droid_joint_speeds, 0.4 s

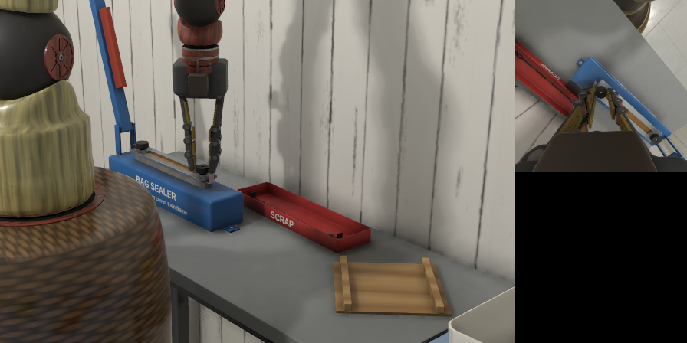R joints -31 6 40 105 0 29 159, 418 237 111, 0 0 -100, -80 60 0, 24. Torso joints 250. Camera -273 -989 576, 52 79 -33, 84 -55 0

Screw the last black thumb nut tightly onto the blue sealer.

[0.01, 0.01, 0.00, 0.00, 0.03, 0.00, -1.76, 0.74, 0.000]
